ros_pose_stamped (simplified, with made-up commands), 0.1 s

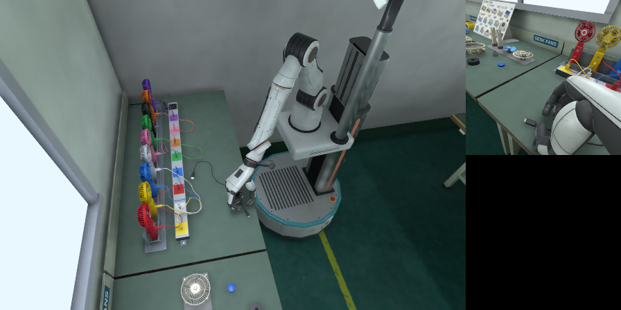R 495 366 21, -6 43 -90, 97 24 5, 7, tips 25 47 155, 26 87 156, 9 62 105, -14 57 94, -30 55 85. Base. Camera 689 956 1137, -15 -62 -77, -97 25 -1
pose: {position: {x: 0.4953, y: 0.3664, z: 0.0214}, orientation: {x: -0.596, y: -0.771, z: -0.156, w: 0.161}}
gripper: {position: 0.0065}
thumb: {thumb_x: 0.0246, thumb_y: 0.0466, thumb_z: 0.1549}
index: {index_x: 0.0255, index_y: 0.0869, index_z: 0.1564}
middle: {middle_x: 0.0088, middle_y: 0.0619, middle_z: 0.1052}
ring: {ring_x: -0.0140, ring_y: 0.0572, ring_z: 0.0943}
little: {little_x: -0.0304, little_y: 0.0555, little_z: 0.0847}
base: {forward: 0.0000, left: 0.0000, turn_left: 0.000}

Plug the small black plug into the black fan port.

pose: {position: {x: 0.4918, y: 0.3801, z: 0.0153}, orientation: {x: -0.594, y: -0.772, z: -0.157, w: 0.162}}
gripper: {position: 0.0067}
thumb: {thumb_x: 0.0246, thumb_y: 0.0468, thumb_z: 0.1553}
index: {index_x: 0.0260, index_y: 0.0869, index_z: 0.1563}
middle: {middle_x: 0.0086, middle_y: 0.0614, middle_z: 0.1058}
ring: {ring_x: -0.0140, ring_y: 0.0573, ring_z: 0.0946}
little: {little_x: -0.0301, little_y: 0.0555, little_z: 0.0848}
base: {forward: 0.0001, left: 0.0002, turn_left: 0.000}
